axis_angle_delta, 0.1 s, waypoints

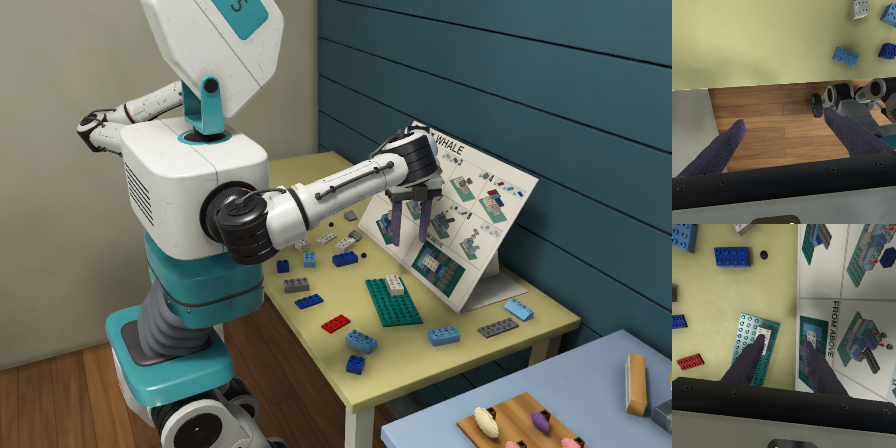R 552 -56 905, 0 0 -100, 97 -25 0, 61. L 220 440 973, 0 0 -100, 0 -100 0, 128. Base. Camera -265 -996 1569, 48 75 -45, 85 -53 1

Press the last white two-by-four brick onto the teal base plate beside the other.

right position: 0.0 0.2 0.1; rotation: -0.16 -0.63 -0.76 0.2; gripper: 6.2
left position: 0.0 0.0 0.0; rotation: -0.34 -0.94 0.09 0.2
base: -0.2 0.0 9.1
